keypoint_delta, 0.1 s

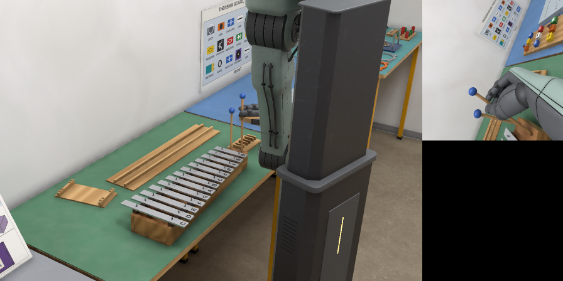R 137 792 1837, -100 -2 -9, -9 23 97, 3, tips 20 43 149, 31 65 150, 8 65 150, -14 52 67. Base. Camera 994, 1 44 90, 100 -3 0

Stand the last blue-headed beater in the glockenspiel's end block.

R502500480500501503500494495t502512497i499493498m500495498r500500500 B500500500
